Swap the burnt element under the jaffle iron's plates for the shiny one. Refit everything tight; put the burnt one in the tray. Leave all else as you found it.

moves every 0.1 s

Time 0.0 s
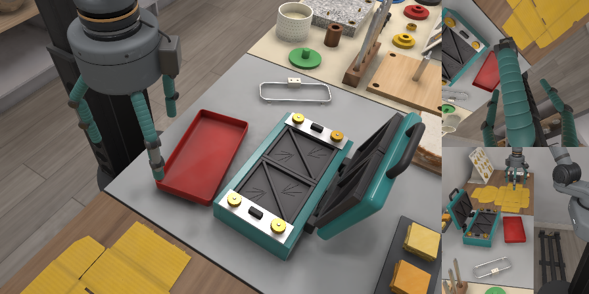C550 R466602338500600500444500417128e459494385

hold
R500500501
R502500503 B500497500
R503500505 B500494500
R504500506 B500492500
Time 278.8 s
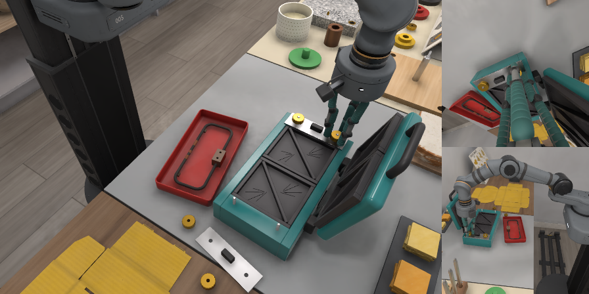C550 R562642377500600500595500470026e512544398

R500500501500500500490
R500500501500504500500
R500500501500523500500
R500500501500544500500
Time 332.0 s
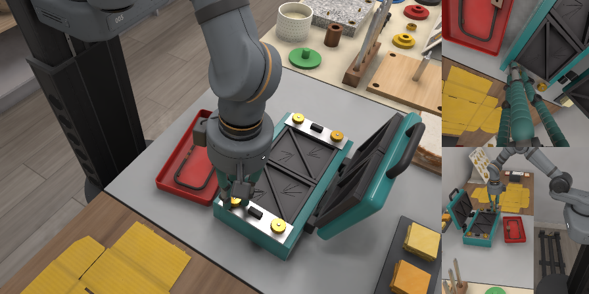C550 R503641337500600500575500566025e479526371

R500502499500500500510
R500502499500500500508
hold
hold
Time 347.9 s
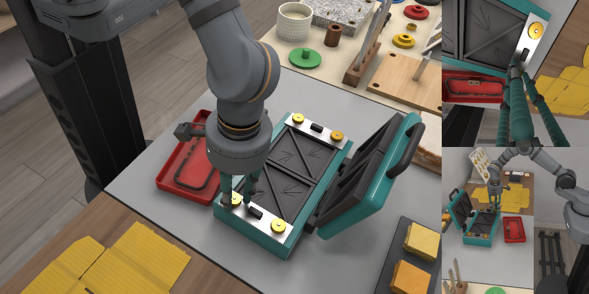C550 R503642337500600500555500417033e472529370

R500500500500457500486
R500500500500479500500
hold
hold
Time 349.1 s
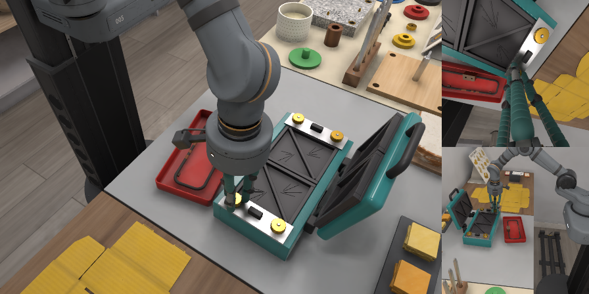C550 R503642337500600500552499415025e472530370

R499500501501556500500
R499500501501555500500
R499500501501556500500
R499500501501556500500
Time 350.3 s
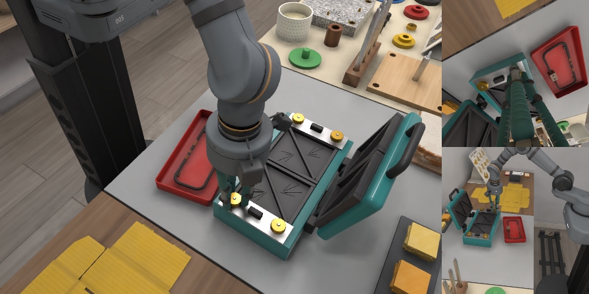C550 R503642337500600500407500537025e475528370

R500500501500555500500
R500500501500555500500
R500500501500556500500
R500500500500557500500
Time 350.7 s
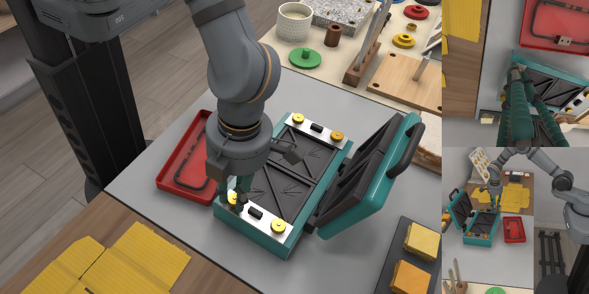C550 R503642337500600500462500593025e476527370

R500500500501558500500
R500500500500559500500
R499500500500559500500
R499500501501559500500
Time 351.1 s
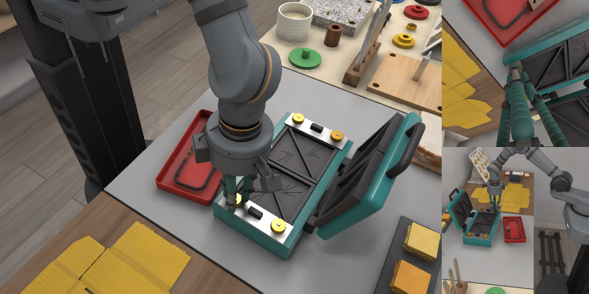C550 R503642337500600499541501591026e478527371

R500500501501547500500
R500500500500526500500
R500500499500510500500
hold
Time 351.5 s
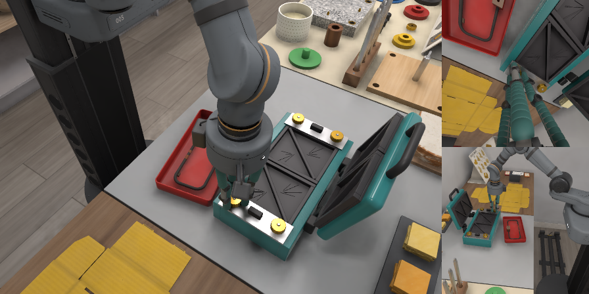C550 R503642337500600500574500567025e478527371

R499500500
R499500500500501500510
R499500500500501500508
hold
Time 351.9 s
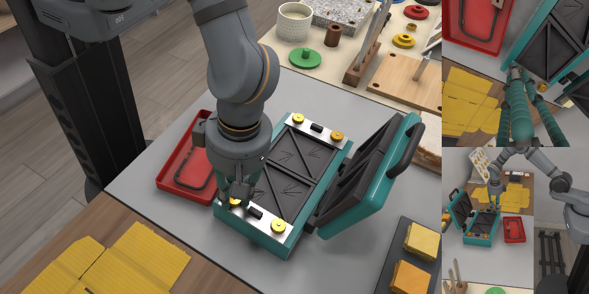C550 R503642337500600500575500566032e478527371

hold
R501493500
R501481500
R497471502500500500506
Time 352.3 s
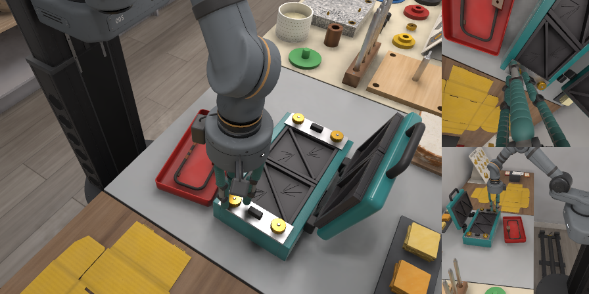C550 R503638337500600500575500566033e478524372

R492466505
R487465509500500500518
R483465512
R480464514501500501517
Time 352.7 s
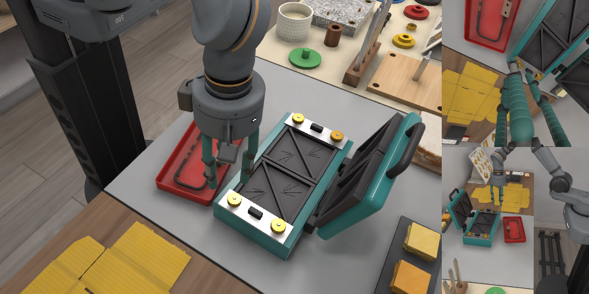C550 R498623340501600499575500566052e471514380

R479464514
R481467513501500501515
R484473512
R489482508e485491510
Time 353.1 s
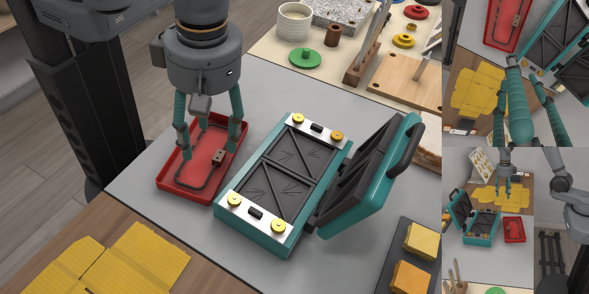C550 R490609346500600500576500565070e462505389

R495493503
R499499500
hold
hold
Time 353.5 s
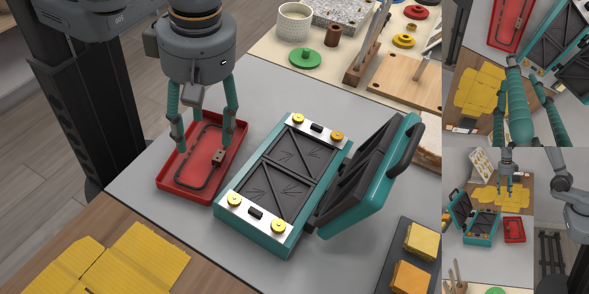C550 R488607347500600500576500566070e460504389

hold
hold
hold
hold
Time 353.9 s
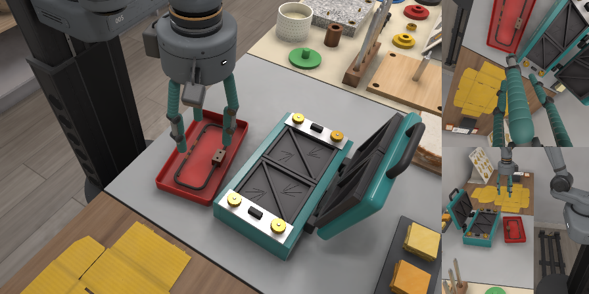C550 R488607347500600500575500566070e460504389

hold
hold
hold
hold
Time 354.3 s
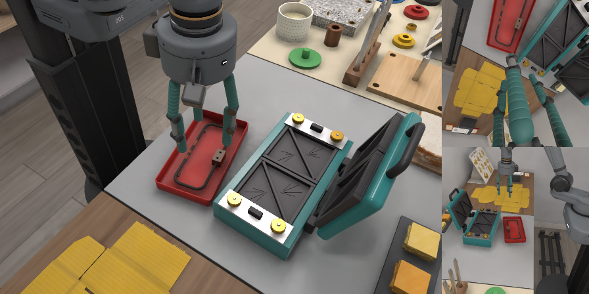C550 R488607347500600500575500566070e460504389

done
